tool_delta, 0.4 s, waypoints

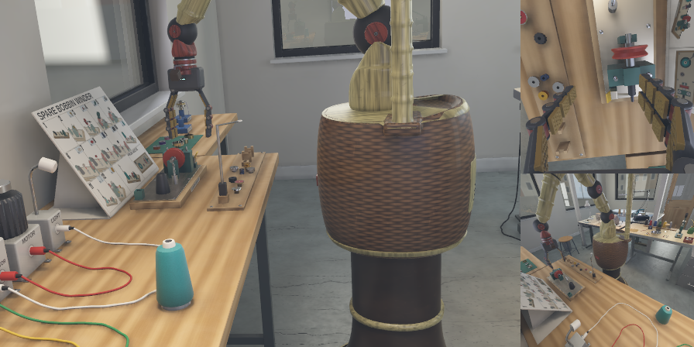R -221 338 1651, -2 100 -6, -98 0 19, 90. Base. Camera 471, -2 28 96, 100 7 0

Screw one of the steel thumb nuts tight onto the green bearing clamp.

R480417521500496512458 B500500500
